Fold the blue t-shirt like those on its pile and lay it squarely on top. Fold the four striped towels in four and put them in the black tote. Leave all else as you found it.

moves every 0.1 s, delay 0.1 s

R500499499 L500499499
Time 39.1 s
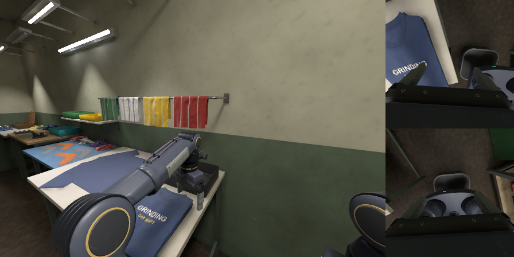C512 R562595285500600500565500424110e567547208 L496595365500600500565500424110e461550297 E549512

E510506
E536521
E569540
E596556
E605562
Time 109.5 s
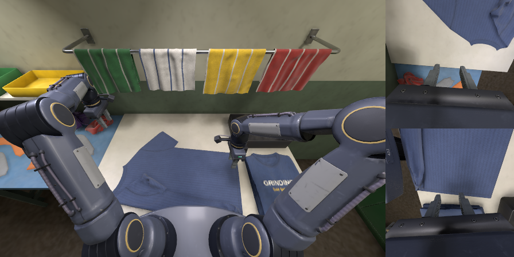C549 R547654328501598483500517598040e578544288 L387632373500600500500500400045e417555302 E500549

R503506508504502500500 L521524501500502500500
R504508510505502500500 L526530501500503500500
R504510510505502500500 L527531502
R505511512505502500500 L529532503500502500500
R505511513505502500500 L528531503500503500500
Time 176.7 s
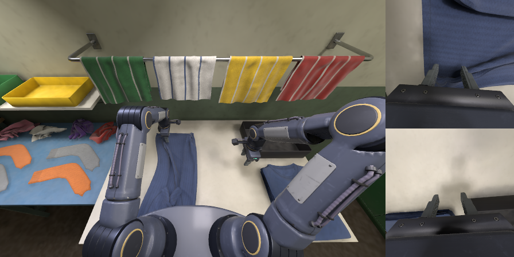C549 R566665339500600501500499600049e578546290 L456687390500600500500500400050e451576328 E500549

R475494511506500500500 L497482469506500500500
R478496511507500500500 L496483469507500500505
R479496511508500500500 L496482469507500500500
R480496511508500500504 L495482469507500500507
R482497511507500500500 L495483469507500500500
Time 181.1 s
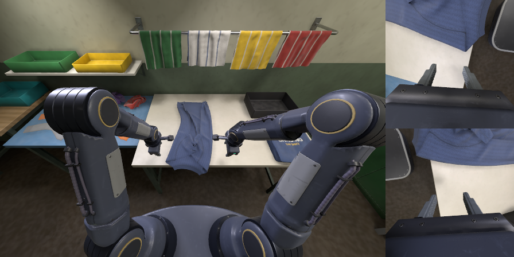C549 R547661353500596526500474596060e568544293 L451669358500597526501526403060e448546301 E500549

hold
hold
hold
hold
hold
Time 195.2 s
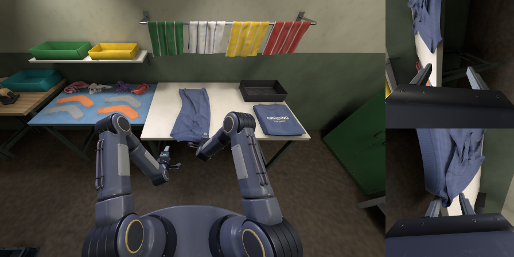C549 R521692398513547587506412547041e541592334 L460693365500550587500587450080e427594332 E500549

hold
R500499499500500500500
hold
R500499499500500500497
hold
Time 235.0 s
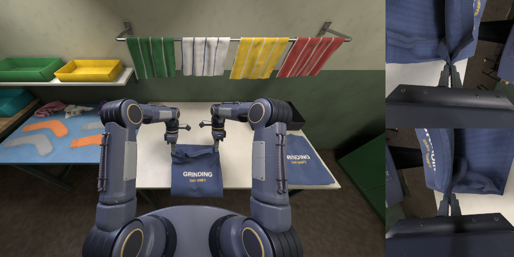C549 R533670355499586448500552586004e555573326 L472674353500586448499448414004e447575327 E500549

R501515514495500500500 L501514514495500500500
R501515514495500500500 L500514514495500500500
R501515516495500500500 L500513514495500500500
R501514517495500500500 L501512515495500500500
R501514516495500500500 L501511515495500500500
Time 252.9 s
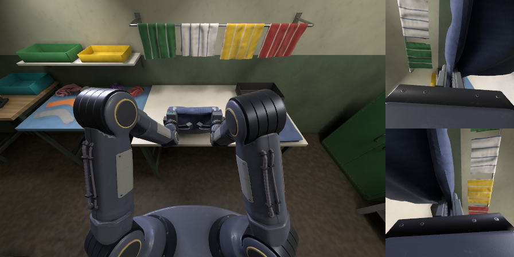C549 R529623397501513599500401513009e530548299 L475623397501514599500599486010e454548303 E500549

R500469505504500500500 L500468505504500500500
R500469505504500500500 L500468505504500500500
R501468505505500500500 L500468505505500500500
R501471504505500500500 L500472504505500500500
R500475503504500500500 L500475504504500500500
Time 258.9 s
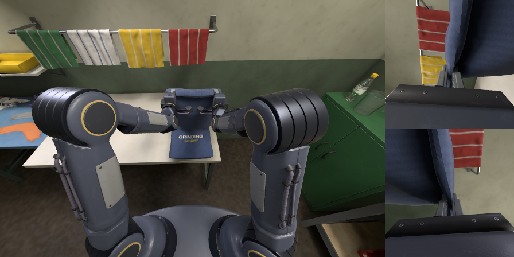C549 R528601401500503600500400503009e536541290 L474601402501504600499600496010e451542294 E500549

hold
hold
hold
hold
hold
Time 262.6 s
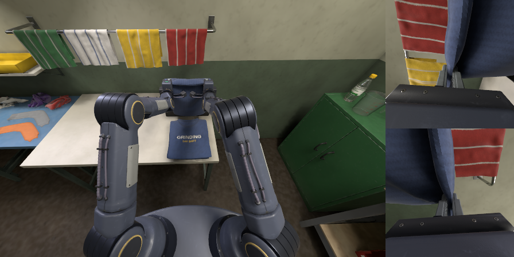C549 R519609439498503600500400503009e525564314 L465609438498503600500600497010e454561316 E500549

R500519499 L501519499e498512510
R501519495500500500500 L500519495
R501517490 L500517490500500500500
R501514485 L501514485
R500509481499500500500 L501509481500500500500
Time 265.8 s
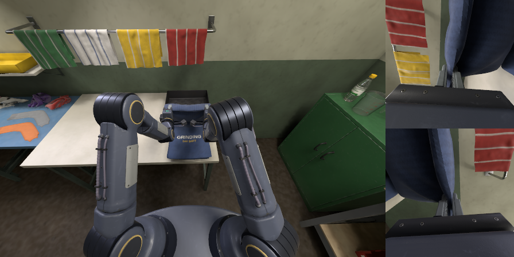C549 R520633410498508600500400508009e522561311 L466633409498509600500600491010e454559315 E500549

R500508486499500500500 L500508487499500500500
R500511484 L500511484
R501512483499500500500 L500512483
R501512484 L501512484499500500500
R501513484499501500500 L501512484
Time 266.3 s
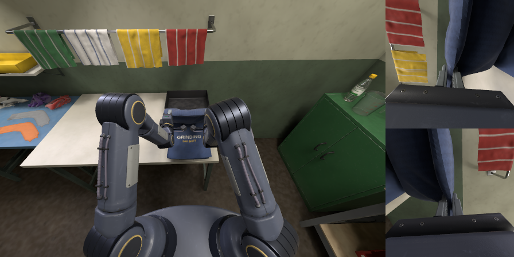C549 R520639403498511599500401511009e520562311 L466639402498510599500599490010e455560316 E500549

R500513483498501500500 L500513483499499500500e500506505
R500512484 L500514483
R501513484499500500500 L500512484499500500500
R501514484499500500500 L500512485
R500513485499500500500 L500513485499500500500
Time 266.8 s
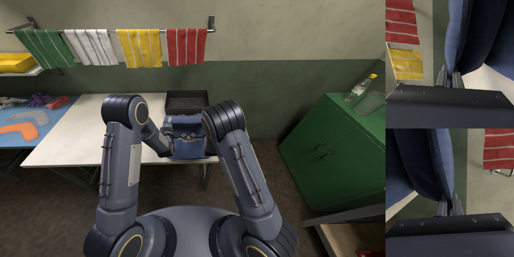C549 R520646394498513599500401513009e517564312 L466646393498513599500599487010e456563318 E500549

R500514485498500500500 L501514485499500500500
R501514485 L501514485499500500500
R501514485498500500500 L501515485498500500500
R501514485498500500500 L500515485498500500500
R501515485498500500500 L500515485498500500500
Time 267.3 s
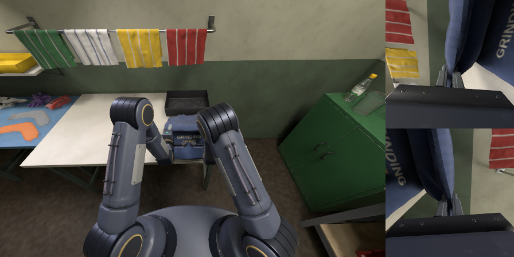C549 R520654387498517599500401517009e514568313 L466654385498516599500599484010e458568322 E500549

R501515486498500500500 L500514486498500500500
R500515486498500500500 L500515486497500500500
R500515486497500500500 L501515486
R501516486497500500500e499510507 L501516486498500500500
R501515487498500500500 L500515487497500500500
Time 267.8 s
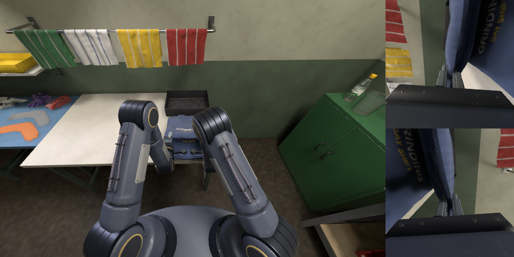C549 R521663379498521598500402521009e512574316 L466663378498520598500598480010e461574326 E500549

R501516487498500500500 L500515487497500500500
R500516486497500500500 L501516486498499500500
R501516486497500500500 L501516487497499500500
R501516487497500500500 L500516487497500500500e499514507
R500517487497500500500 L500517487497500500500
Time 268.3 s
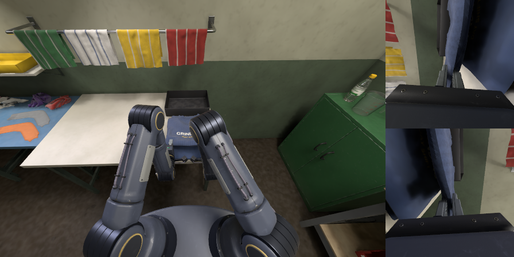C549 R521672372498526597499403526009e509581319 L466672372497526597500597474010e462581329 E500549

R500516488497500500500 L500517488497500500500
R501514489497500500500 L501514489497500500500
R501512490 L501512490
R501509493498500500500 L500509492498500500500
R500507495 L500506495
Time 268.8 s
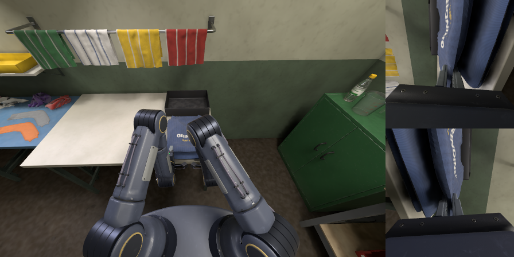C549 R521680367498530595499405530009e508586320 L467680366497530595501595470010e464588332 E500549

L500503497
R500500498
hold
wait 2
R501501497 L501500497
R502502496501500500500 L502501496501500500500
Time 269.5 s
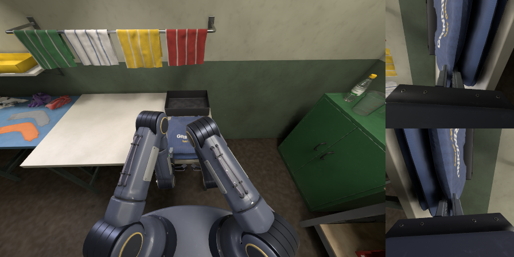C549 R521682366498531595499405531009e507587321 L466682365497531595501595469010e464589332 E500549

R502502495502500500500 L503502495
R502502495502500500500 L503502495502501500500
R503501495502500500500 L502502495
R503501495502500500500 L502501496502500499500
L501501497
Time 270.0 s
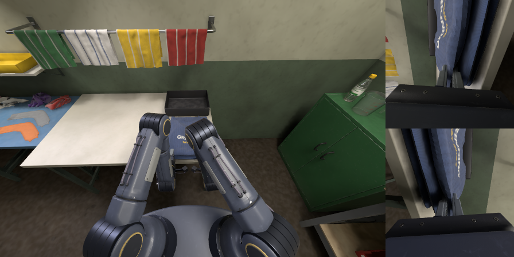C549 R522683364498528596499404528009e506592322 L468683363498528596501596472010e466593333 E500549

R501501498 L501500498500500500500
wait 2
L500499499
hold
R500499499500500500504 L500499499500500500503
R500499498500500500511 L500498498500500500510
R500498498
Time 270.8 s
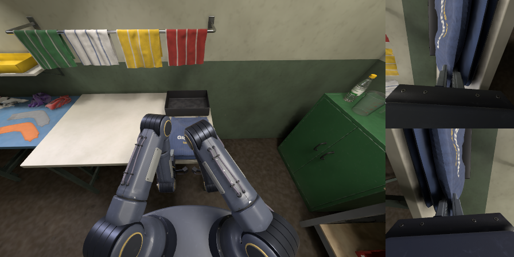C549 R522683364498527596499404527009e506592322 L468683363498528596501596472010e466593333 E500549

R500498498499500500521 L500498498500500501520
L500498499
R501503497 L501499498
hold
hold
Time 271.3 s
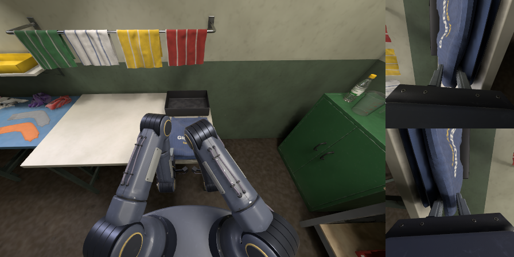C549 R522682364498526596499404526028e506591322 L468682363498527596500596473029e466593333 E500549

hold
R500502496498500500509 L500500497499500500509
R500501496498500500516 L501499497499500500516
R501500496 L501498497
R501499496498500500523 L501497498499500500523
R500498497498500500500 L501500497
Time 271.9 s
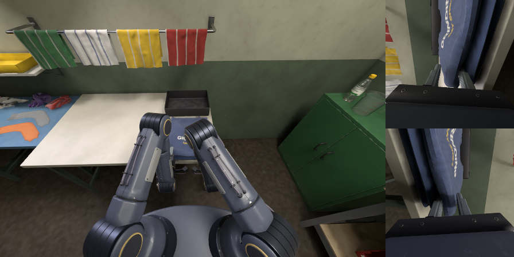C549 R522680364498527596500404527038e506590321 L468679363498526597500597474050e466591332 E500549

R500501496 L501503496
R500506495
hold
R500506495496500500500
hold
hold
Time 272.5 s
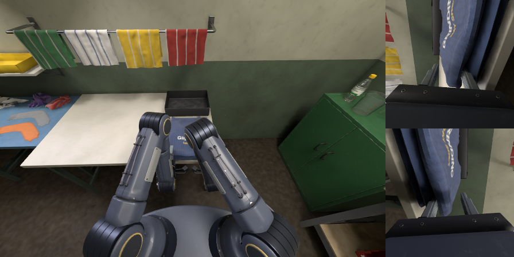C549 R522679364498526597499403526049e506589321 L468679363498526597500597474051e466590332 E500549

B499500500
B490500500
B475500500
B462500500
B455500500
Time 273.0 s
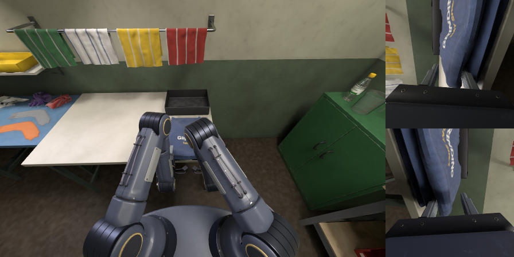C549 R522679363498526597499403526049e506589316 L468679362498526597500597474050e466590328 E500549

B459500500
B471500500
B488500500
L500501502
hold
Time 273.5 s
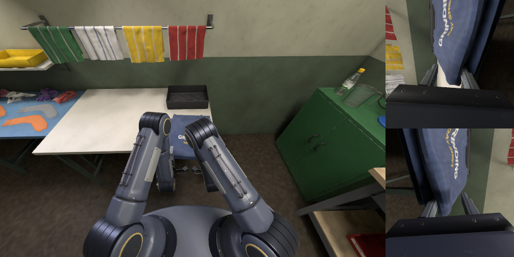C549 R522680363498529596499404529051e506589322 L468680363498528596500596472052e466590333 E500549

hold
hold
R500499498
hold
hold
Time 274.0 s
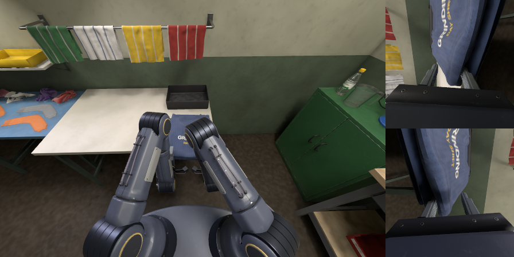C549 R522680363498529596499404529052e506588320 L468680362498528596500596472052e466590332 E500549

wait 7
L500500499
hold
L500501500
hold
R500499499500500500500 L500499499
hold
hold
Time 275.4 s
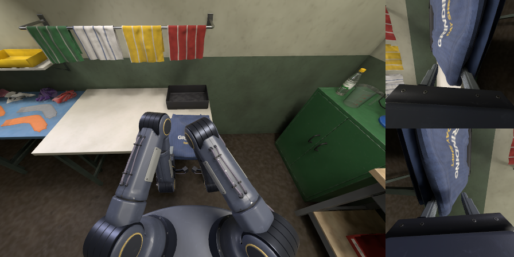C549 R522680363498529596499404529052e506588320 L468680362498528596500596472052e466590332 E500549

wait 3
R500500500 L500500500
R500500502 L500500502
R500500504 L500500504
R500500506 L500500506
R500500506 L500500506
R500500506 L500500506
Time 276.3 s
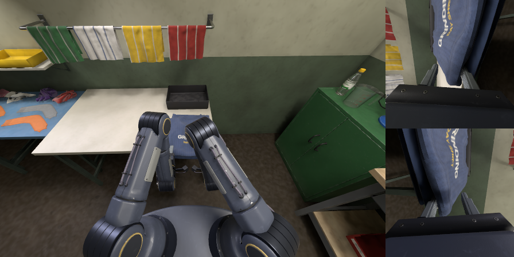C549 R522680365498529596499404529052e507588321 L468680364498528596500596472052e466590332 E500549

R500500506 L500500506
R500501506 L500500506
R500501505 L500500505
R501501505 L501501505
R501500505 L501501505
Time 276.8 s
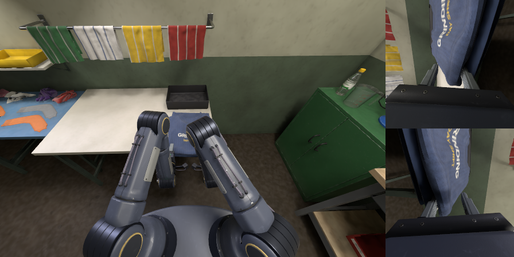C549 R522680368498529596499404529051e508587321 L468680367498528596500596472052e465589332 E500549

R500500505 L500500505
R500500506 L500500505
R500502507 L500502506
R500503507 L500503507
R500504508 L500503508
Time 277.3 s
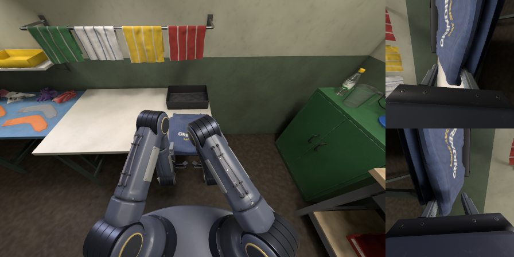C549 R522679371498528596499404528050e508586322 L468680370498527596500596473051e465588332 E500549

R500503507 L500503507
R500503504 L500503504
R500503503 L500503503
R500504502 L500504502
L500504500
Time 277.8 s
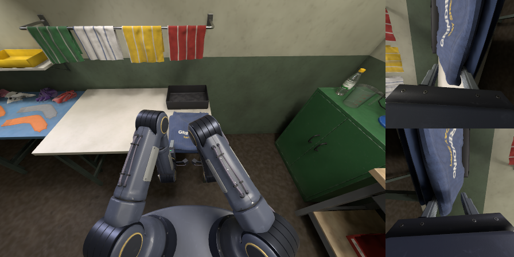C549 R522679374498527596499404527050e509586322 L468679374498527596500596473050e464587332 E500549

hold
R500500500500500500500 L500500500500500500500
hold
hold
hold
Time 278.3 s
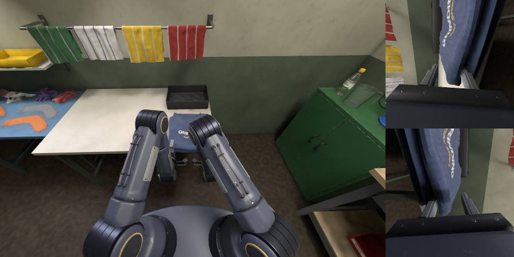C549 R522679374498527596499404527051e509586322 L468679374498526596501597474051e464587332 E500549

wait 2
R500501501 L500501501
R500501503 L500501503
R500501505 L500501505
R500501506 L500501506
R500501506 L500501506
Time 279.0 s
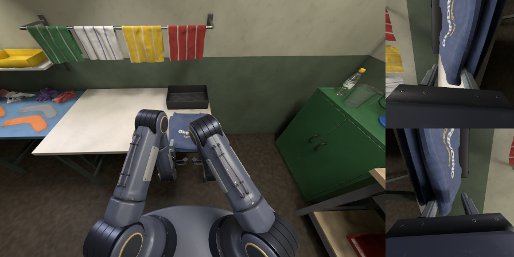C549 R522679376498527596499404527051e509586322 L468679375498526596501596474052e464586331 E500549

R500501506 L500501506
R500501506 L500501506
R500501506 L500501506
R500501506 L500501506
R500501506 L500501506
